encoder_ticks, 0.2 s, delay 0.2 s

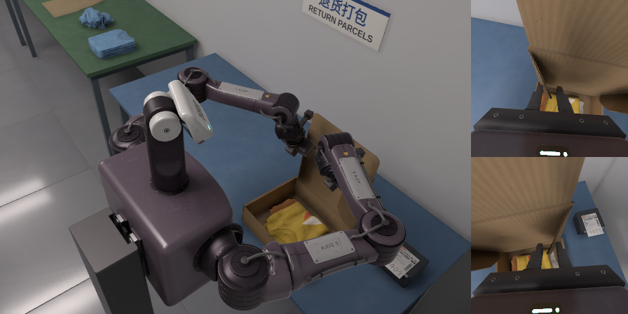R joints 91 24 -91 87 -78 -31 159, 629 -90 1102, 55 -9 -83, -16 -99 0, 26. L joints 94 28 -94 89 -72 -28 152, 637 108 1104, 56 5 -83, 9 -100 0, 27. Torso joints 845. Base. Camera -192 -499 2042, 46 54 -70, 78 -62 4
3087,2323,1016,3041,1160,1691,3858,26,3116,2372,975,3061,1227,1734,3779,27,845,0,0,2048

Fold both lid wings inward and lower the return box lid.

3086,2309,1017,3029,1157,1691,3861,26,3114,2363,977,3057,1227,1733,3780,27,845,0,0,2048
